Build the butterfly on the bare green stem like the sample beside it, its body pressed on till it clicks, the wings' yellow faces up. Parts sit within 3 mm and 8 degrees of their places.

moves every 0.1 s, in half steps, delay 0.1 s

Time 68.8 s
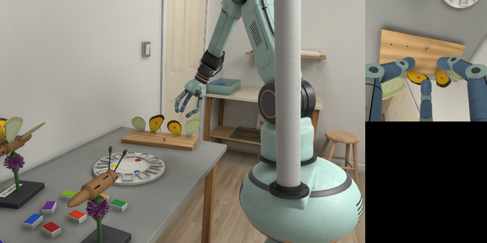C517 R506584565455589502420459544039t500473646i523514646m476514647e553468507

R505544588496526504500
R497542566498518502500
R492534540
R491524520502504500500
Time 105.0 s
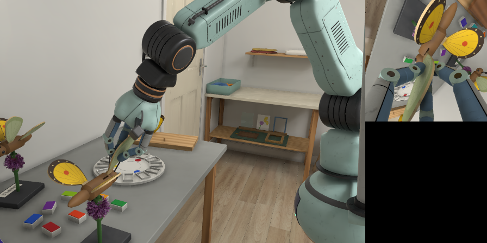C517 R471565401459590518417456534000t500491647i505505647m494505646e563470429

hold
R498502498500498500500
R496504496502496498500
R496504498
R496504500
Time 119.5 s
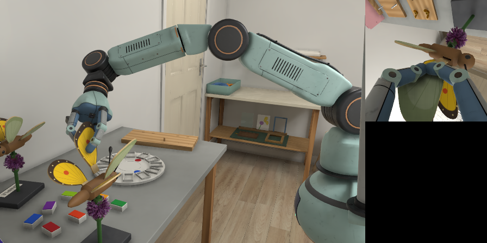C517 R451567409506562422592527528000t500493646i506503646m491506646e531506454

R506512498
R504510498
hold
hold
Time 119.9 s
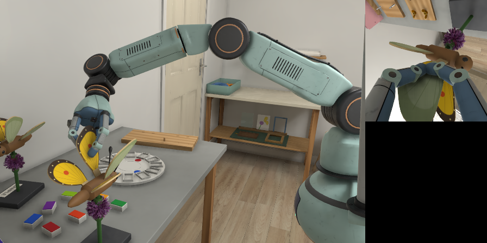C517 R452569409506562422592527528000t500493646i506503646m491506646e531505454

hold
R504506500500502500500
R506512500500504500500
R502512498498502494500
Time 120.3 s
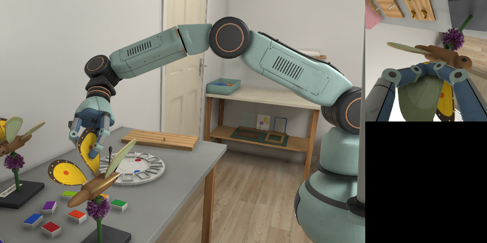C517 R452570409505562422592527527000t500493646i506503646m491506646e532505454

R500512498496498488500
R498510500
hold
Rt500509495
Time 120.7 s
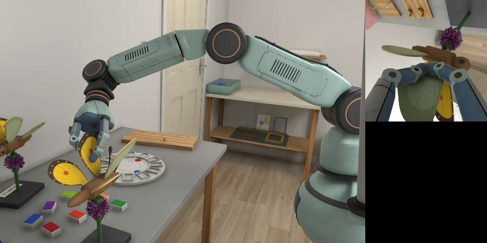C517 R453572409509560421593523527000t500494646i506503646m490505646e530508454

hold
Rt500506497i491495495m508495496
Rt500502499i497498499m503498499
Rt500499500i501500500m499501500
Rt500497500i503502500m498502500
Rt500495499i504503499m496502499
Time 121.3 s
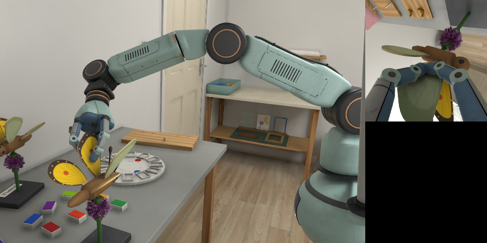C517 R453572409508560421593523527003t500492646i507503647m489506647e530508454

Rt500492500i507504500m494504500
hold
Rm499501501
Rm502499500
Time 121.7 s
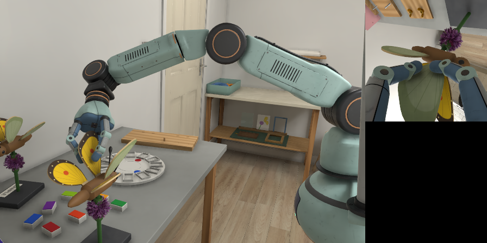C517 R453572409508560421593523527018t500484646i513508647m483510647e530508454

Rt500499500i501501500
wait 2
R500494508500500498500t500488500i511506500m490506500
R499486518t500487500m489506500
R497474534500500500500i509505500
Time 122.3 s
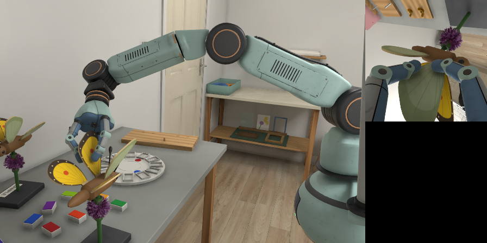C517 R453572409509560421594523527019t500483646i515509647m485509647e530508454

R496462548
R498460556m498501500
R502464558
R514468565
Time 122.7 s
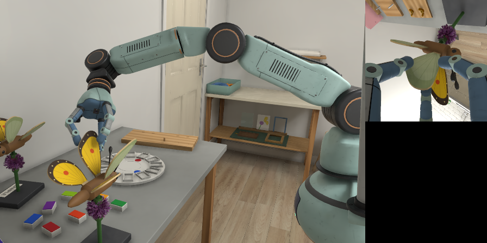C517 R452565417509560421594522527043t500470646i525514647m475515647e531508458

R525470571
R528474565
R524480555
R515486537
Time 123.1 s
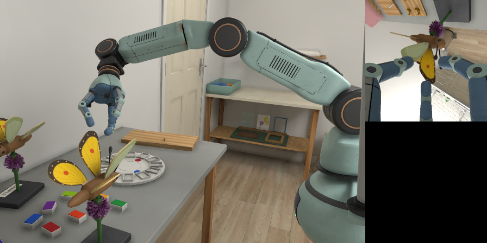C517 R456558433508560421594523527044t500470646i526515647m474515647e534504465

R507492522
R502496510
hold
hold
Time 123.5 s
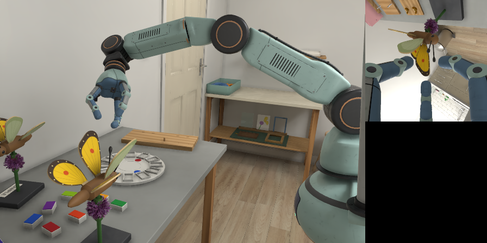C517 R458556439509560421594522527044t500470646i526515647m474515647e535503468

hold
hold
hold
hold
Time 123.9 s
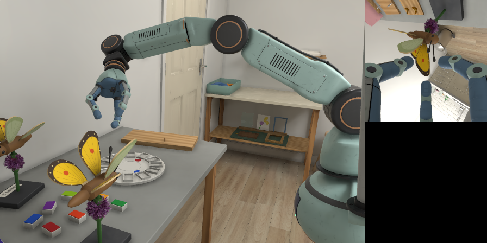C517 R458556439509560421594522527044t500470646i526515647m474515647e535503468

hold
hold
hold
hold
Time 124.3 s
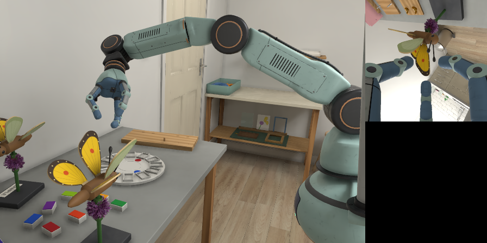C517 R458556439509560421594522527044t500470646i526515647m474515647e535503468

done
